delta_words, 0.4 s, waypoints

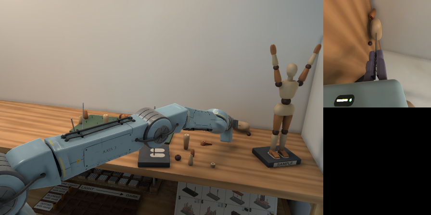R 320 461 1073, 57 37 74, 7 -91 40, 3. Camera 541, 1 34 94, 100 -2 0

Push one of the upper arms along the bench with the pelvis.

R left 12 up 1 away 4 ccw 2 tipright 1 close 3
